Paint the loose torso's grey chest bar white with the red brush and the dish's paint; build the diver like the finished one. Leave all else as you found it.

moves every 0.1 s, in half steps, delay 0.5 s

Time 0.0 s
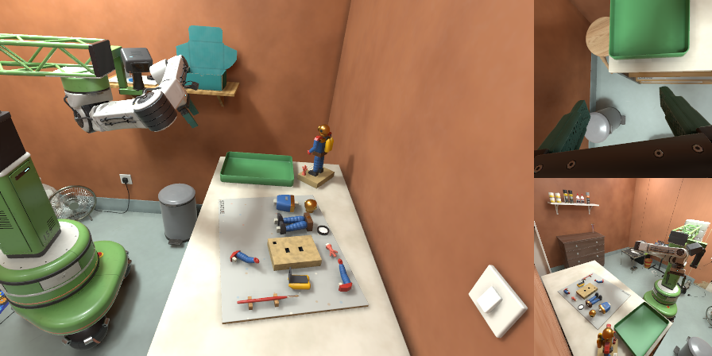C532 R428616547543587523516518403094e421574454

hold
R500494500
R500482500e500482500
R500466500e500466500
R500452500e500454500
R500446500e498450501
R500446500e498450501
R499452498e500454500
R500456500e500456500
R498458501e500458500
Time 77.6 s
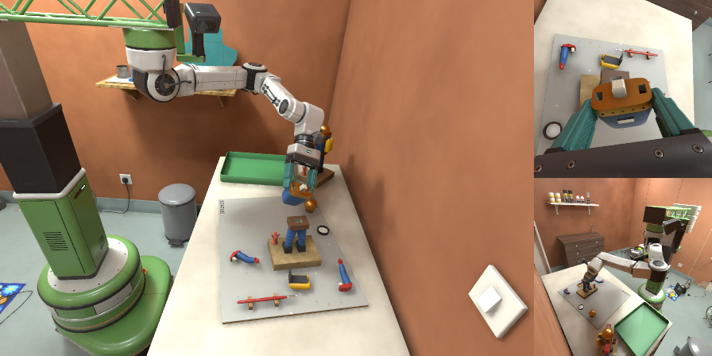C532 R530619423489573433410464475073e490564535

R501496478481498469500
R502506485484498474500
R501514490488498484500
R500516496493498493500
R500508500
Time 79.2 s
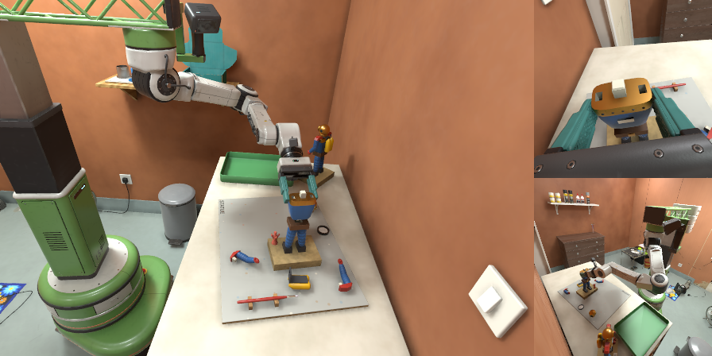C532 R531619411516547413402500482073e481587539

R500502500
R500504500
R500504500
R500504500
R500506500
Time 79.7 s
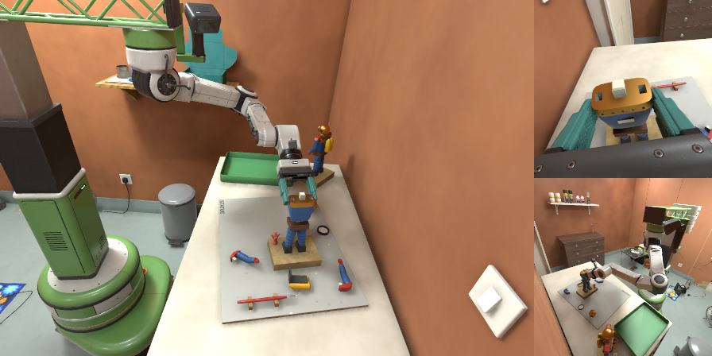C532 R531620411516547413402500482073e481588539

R500510500
R498510501
R498508501
hold
hold
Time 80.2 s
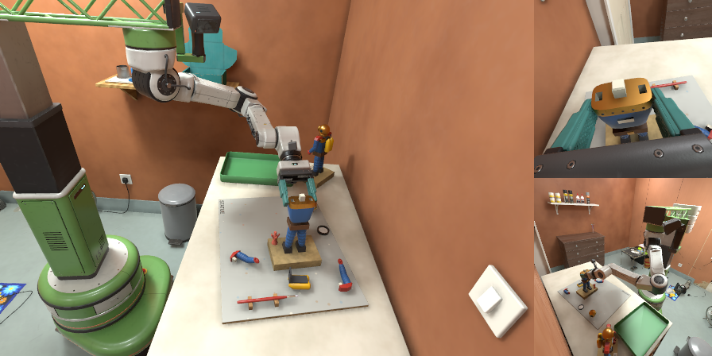C532 R531621411516547413402500482073e481589538

R500502500502500499513
hold
hold
hold
hold
hold
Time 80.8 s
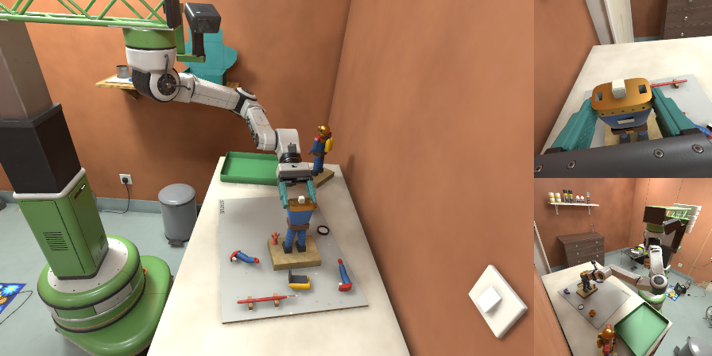C532 R530623412516547413402500482073e480590538

R498496501
R496488516
R494478532
R493472542
R491472538
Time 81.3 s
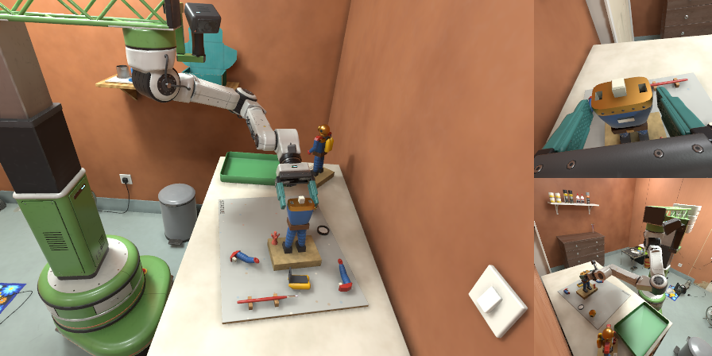C532 R531624412516547413402501482086e480590538

R495482526
R497490511
Re504484502
R498498501
hold
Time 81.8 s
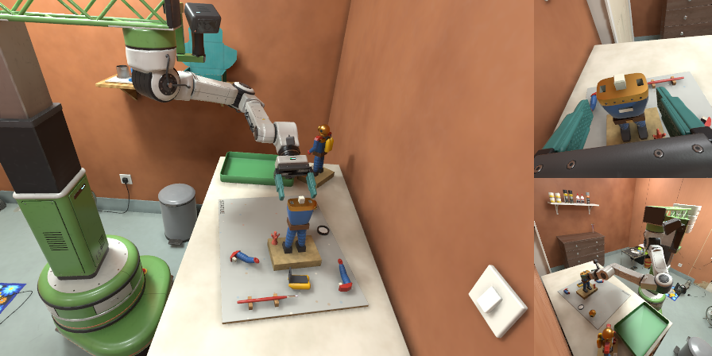C532 R529619418517547413402501482086e477585543

R500500500
hold
R501496502501502495460
R502490503506502487460
R502486503511502477460
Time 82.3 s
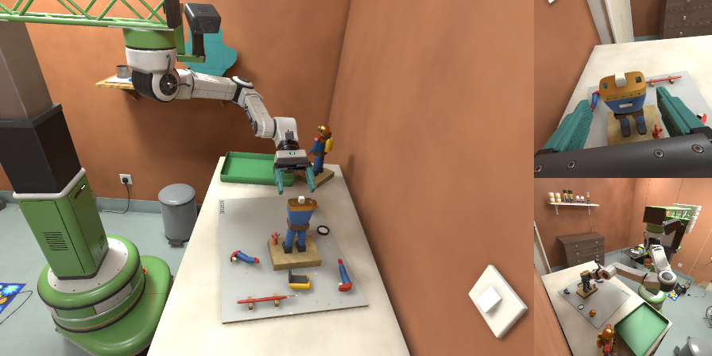C532 R529617421516547413402501482086e476581546

R501484502516502469500
R500482500517502466465
R496484498520502467500
R493488497521504469500
R489490493521504469500
R488494491523506469500
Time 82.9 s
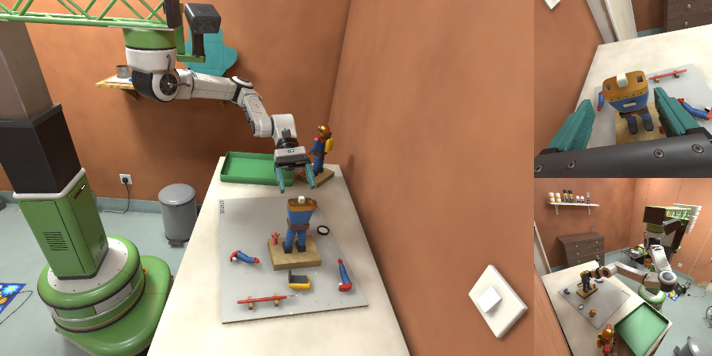C532 R529616421521550416402514484076e476581546

R484496489524506471500
R481498488524506471500
R479502485526506473500
R477506481528508473500e536482471
R476508480529508475500e542474465
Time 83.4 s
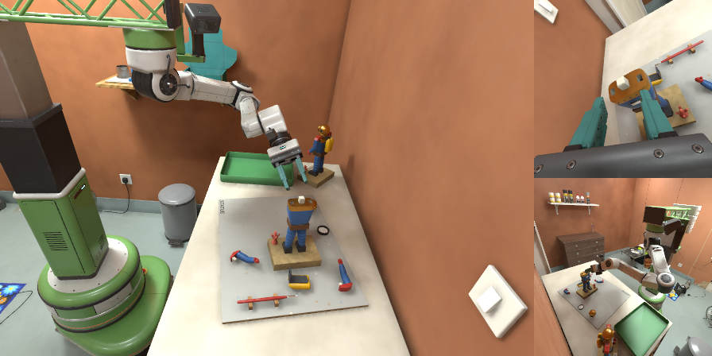C532 R527612420535557426412547494045e476585544

R473510479530510477500
R472512477529510478500
R471516476530510480500
R472518473531510481500
R471520471533512482500
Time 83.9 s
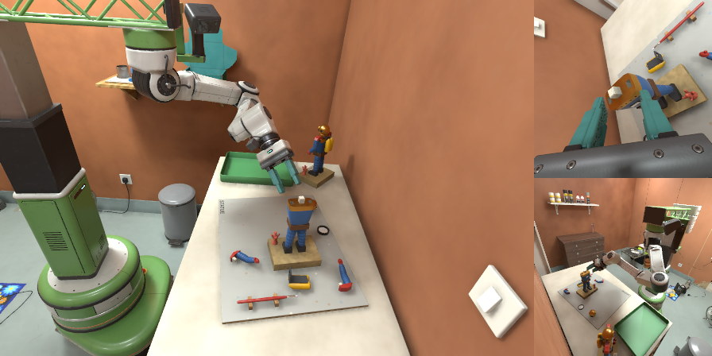C532 R522613416546563438426566513045e484582537

R471522471535512484500
R472524470534514486500
R474528469532514487500
R477530470533514489500
R478532469534514491500
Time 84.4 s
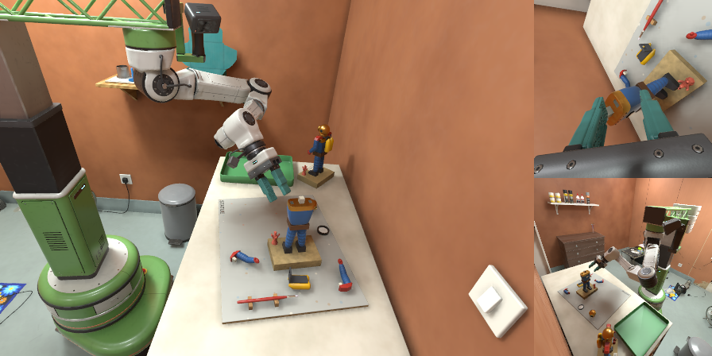C532 R514617410553569451442572539045e497575522

R480534468534516491500
R482536467534518494500
R486538466535518495500
R492540467534518498500
R496544467534520498500
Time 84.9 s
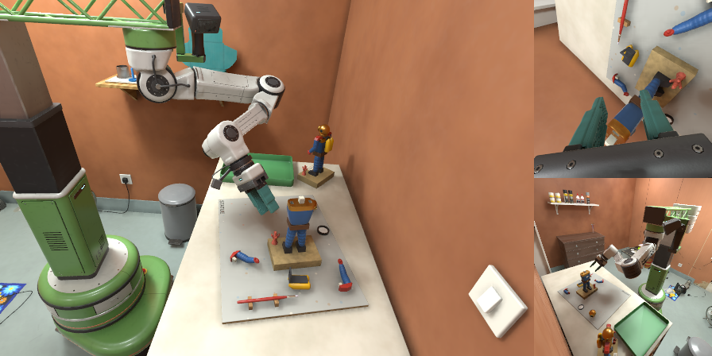C532 R508624402556575465456563564045e505569504

R502544468533520501500
R507546470533520504500
R515548470531522505500
R522550470531522505500
R531550474530522507500
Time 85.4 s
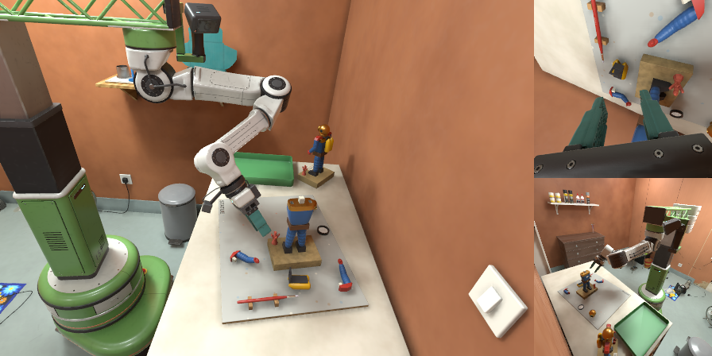C532 R505634394556581480471542586045e509564481

R533544477526522508500
R530536484519518507500
R522524489512512504500
R511512495507506503500
R503504498503502501500
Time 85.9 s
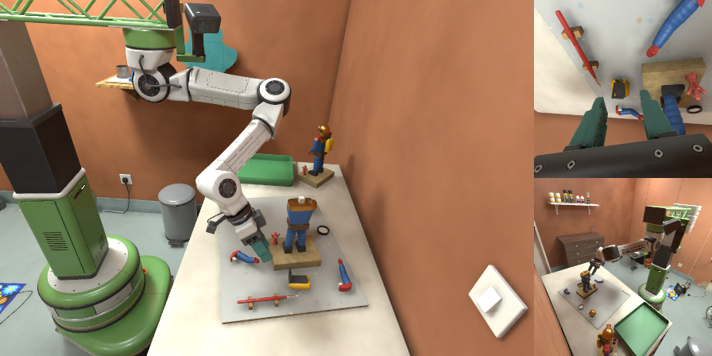C532 R509647386551586494488514598045e509563464

hold
hold
hold
R513512499500498500500
R525524499500496500500
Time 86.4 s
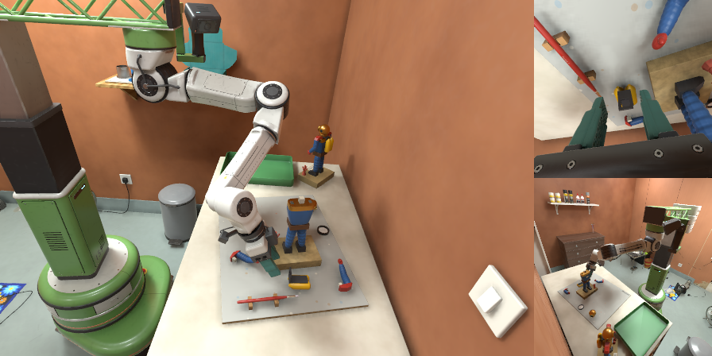C532 R514654383547588500500500600045e507563456

R532532499
R533530501
R529526501
R520518502
R510508501
hold
